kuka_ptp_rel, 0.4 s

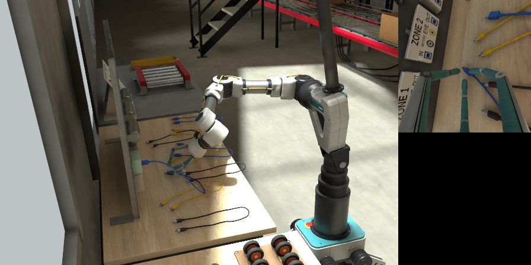R joints 106 18 -96 86 -132 95 100, 757 -77 41, 62 -40 -67, -57 36 -74, 26, tips 0 -20 200, 17 10 199, -17 9 199. Torso joints 210. Base. Camera 963 1562 986, -18 -88 -43, -97 23 -7

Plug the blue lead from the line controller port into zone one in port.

PTP_REL {A1 -1.69, A2 0.39, A3 -0.78, A4 -0.71, A5 -1.58, A6 -2.06, A7 -0.07}
GRIP(23.0)
SET_thumb({thumb_x 0.0, thumb_y 3.8, thumb_z 0.0})
SET_index({index_x -0.9, index_y -1.0, index_z 0.0})
SET_middle({middle_x 1.9, middle_y -1.0, middle_z 0.0})
